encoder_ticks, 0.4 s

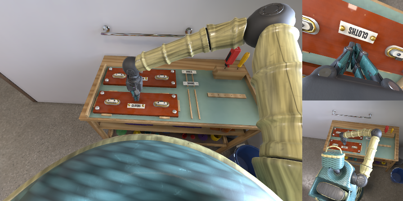R joints 102 4 65 106 -84 -64 -92, 560 206 61, 0 -1 -100, -18 98 -1, 3. Torso joints 661. Base. Camera 120 16 698, 55 13 -82, 22 -97 0
3210,2093,2785,3253,1090,1321,997,3,661,0,0,2048

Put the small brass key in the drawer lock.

3204,2092,2781,3251,1083,1325,999,0,662,0,0,2048
